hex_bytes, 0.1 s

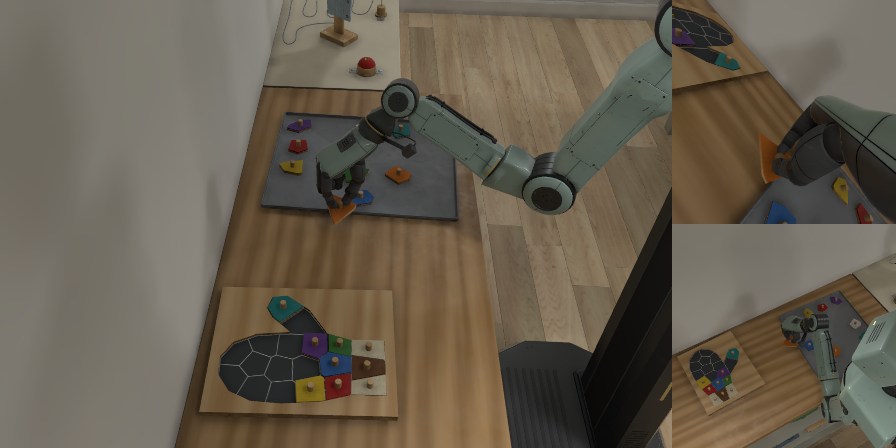R 16 977 1079, -3 100 0, -96 -3 -28, 0, tips 19 42 148, 21 70 150, 8 53 85, -13 49 76. Base. Camera 1046, 1 70 72, 100 -1 0

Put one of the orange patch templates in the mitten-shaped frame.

9158DC8087FD81167BFFF800800800800800800800800800800800800800800800
